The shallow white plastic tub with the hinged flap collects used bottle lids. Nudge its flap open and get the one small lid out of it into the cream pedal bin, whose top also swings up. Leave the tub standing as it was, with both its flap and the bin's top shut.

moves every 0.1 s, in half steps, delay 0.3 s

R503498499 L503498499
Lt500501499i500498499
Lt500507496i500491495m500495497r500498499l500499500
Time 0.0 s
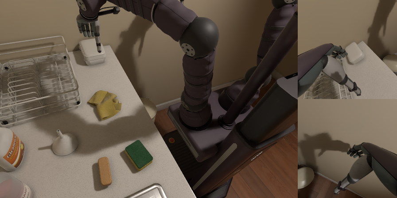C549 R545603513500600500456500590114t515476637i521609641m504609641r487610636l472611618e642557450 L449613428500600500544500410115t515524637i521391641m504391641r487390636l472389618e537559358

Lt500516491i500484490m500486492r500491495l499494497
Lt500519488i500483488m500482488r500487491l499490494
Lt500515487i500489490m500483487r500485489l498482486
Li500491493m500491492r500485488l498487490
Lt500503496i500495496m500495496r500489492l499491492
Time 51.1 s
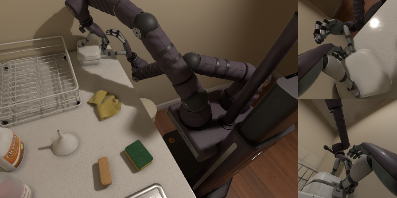C549 R455642469402482490516403515106t513482639i521603641m504603640r488603636l472606621e561628424 L433650471468594507412472462109t511525636i521401642m504401641r487402636l472398621e503584415

Lt504476506
L503498499500500500500t504478506i500501500m500501500r500502500l500504500
Lt504484505i500498500m500499500r500501500
R503498499 Lt504487504i500497500m500499500
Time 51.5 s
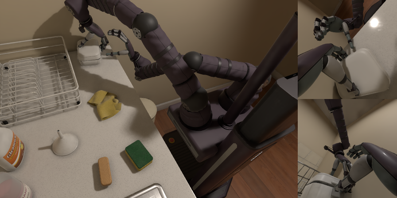C549 R456642469402484490514402515107t515481639i521603641m504603640r488603636l472606621e561627424 L432650471467594507412472462103t510524637i521407642m504406641r487404636l473399621e503584414

hold
Lt503489503
R506498501500502500500 L506500501t503492502i500498499m500499499r500498499l500498499
R510498502500504500500 L508494502t500502499i500489497m500489497r500489497l499490497
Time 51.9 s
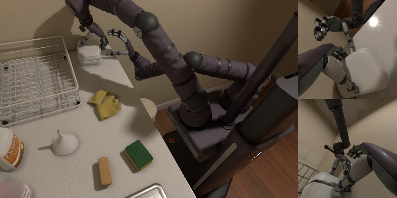C549 R456642469402484490514402515107t515481639i521603641m504603640r488603636l472606621e561627424 L432649471465594506412470462100t512519639i521404641m504404641r487404636l473403621e504583414

R518498504500510500500 L509490500t502513494i500479493m499481495r500480495l498479493
R525498507500514500500 L505486498t502516493i500479493m499482495r501483496l498479491
R529498509500516500500 L501486494501502498500t499514493m500486495r500486495l499488493
R524500509500514500500 L496492494502506496500r500493497l500496497
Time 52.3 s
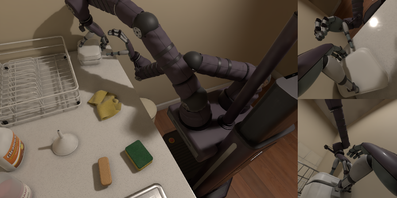C549 R457642470402484491514402515107t515481639i521603641m504603640r488603636l472606621e561626423 L432649471466594506412471462109t512520638i521396639m504396639r487396634l472395619e504583414

R519500507500510500500 L492500494503512495500t502502499l500496497
L487502494503520493500t503500500m500499500
L485504495503524493500
L483506494503528493500
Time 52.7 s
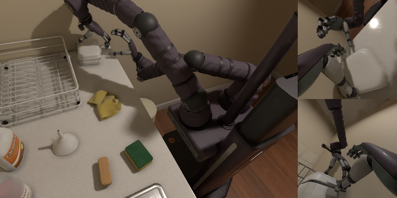C549 R461642472401484500516402514107t515481639i521603641m504603640r488603636l472606621e562623421 L432647470468595507411473464115t512537630i521379633m504379633r487378629l471380612e502585414

L485512493503524493500
L488518492503518495500
L495522496502512496500
L499526497
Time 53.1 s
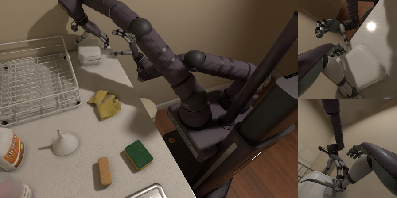C549 R461642472401485502516402514107t515481639i521603641m504603640r488603636l472606621e562622420 L429648470474596514405478477115t515536631i521379633m504378633r487378629l471379612e497593418

L503520499
hold
hold
hold
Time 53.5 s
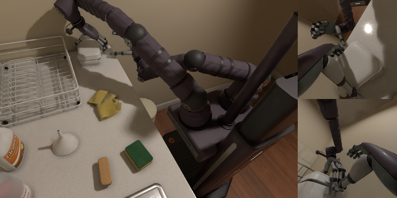C549 R461642472401485501516402514107t515481639i521603641m504603640r488603636l472606621e562622420 L428653469478596516403480483115t515536631i521379633m504378633r487378629l471379612e495597418

Lt500497502i500506504m500506504r500506504l501511507
Lt500488506i500512507m500512507r500512507l502518509
Lt500489506i500512506m500512506r500512506l501515507
Lt500492504i500512503m500512503r500512503l500505501
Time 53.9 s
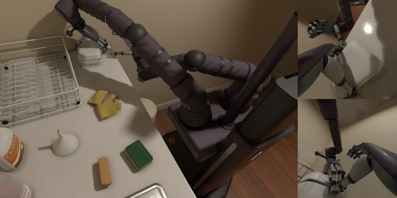C549 R461642472401484501516402514107t515481639i521603641m504603640r488603636l472606621e562622420 L428654469477596516403480483115t515535631i521380634m504380634r487379630l471382614e495597418

Lt500506497i500499499m500511501r500511501l500497499
L503500499t499494502i500505501m499500500r500501500l500493497
Lt499479507i500510502m500501500
Lt500466510i499518503m500503500r500496500l500497498
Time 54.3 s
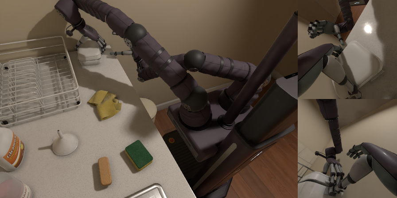C549 R461642472401484501516402514107t515481639i521603641m504603640r488603636l472606621e562622421 L428654469478596516403480483115t516533633i521390639m504393640r487396636l472398623e495597418

Lt500474507i499521503m501509500r500505501l500501500
Lt500479505i499524504m500512501r501509501l500499500
Ll500499500
hold
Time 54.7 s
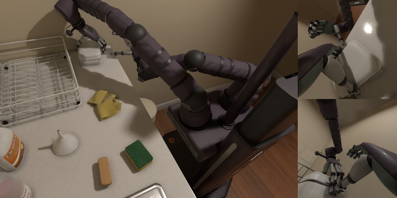C549 R462642472401484501516402514107t515481639i521603641m504603640r488603636l472606621e562622421 L428653469477596516404480483115t515523637i521387639m504389639r487392636l472393620e495597418

hold
hold
Lt499480505l500502501
hold
hold
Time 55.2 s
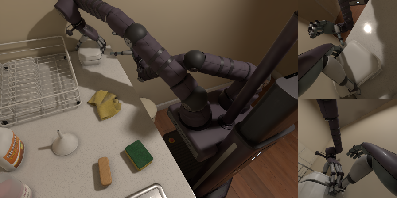C549 R462642472401484501516402514107t515481639i521603641m504603640r488603636l472606621e562622421 L428653469477596516404479484115t516524638i521387639m504389640r487392636l472392620e495597418

Lt499480505i499525504m501512501l500499499
hold
R498498499 L506504501499496497500
R495498497 L511504501499492497500
R491498496 L518504504501484498500
R491498496 L526506505501478498500t499481505
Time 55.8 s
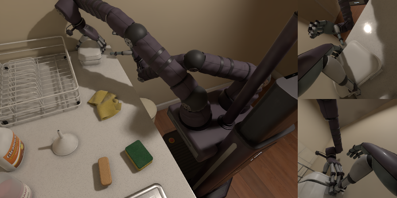C549 R461642472401484501516402514107t515481639i521603641m504603640r488603636l472606621e562622421 L428653469477596516404479483115t515525637i521387639m504389640r488392636l472392620e495597418

R491498496 L530506507501474498500
R493498497 L531506505501474498500
L526506505501478498500
R499498497 L521508503501484498500
